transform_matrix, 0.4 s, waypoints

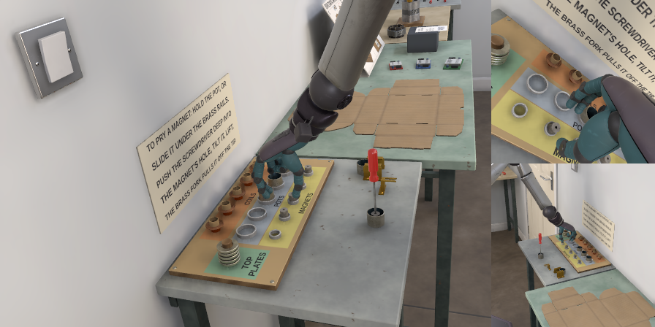R 621 19 63, 0 -1 -100, 100 9 0, 44, tips 15 17 124, 24 76 126, 6 76 125, -10 41 66, -22 39 60. Base. Camera 242 772 554, 46 -77 -44, -88 -44 -15
matrix: -0.092 0.996 -0.002 0.621 0.996 0.092 -0.007 0.019 -0.007 -0.003 -1.000 0.063; gripper: 0.044; thumb: 0.015 0.017 0.124; index: 0.024 0.076 0.126; middle: 0.006 0.076 0.125; ring: -0.010 0.041 0.066; little: -0.022 0.039 0.060
base: 0.000 0.000 0.000

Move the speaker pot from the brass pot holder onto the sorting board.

matrix: -0.097 0.995 0.004 0.573 0.995 0.097 -0.017 -0.141 -0.017 0.002 -1.000 0.061; little: -0.021 0.039 0.060
